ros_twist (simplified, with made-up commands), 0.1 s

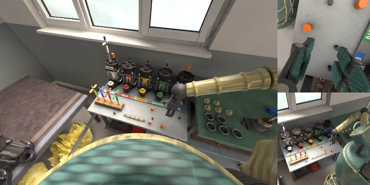R 497 -217 168, 0 0 -100, 97 -26 0, 44. Base. Camera 127 2 823, 64 2 -77, 3 -100 0

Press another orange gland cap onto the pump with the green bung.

twist: {linear: {x: -0.134, y: 0.073, z: -0.192}, angular: {x: 0.00, y: 0.00, z: 0.00}}
gripper: {position: 0.044}
cmd_vel: {linear: {x: 0.000, y: 0.000}, angular: {z: 0.00}}
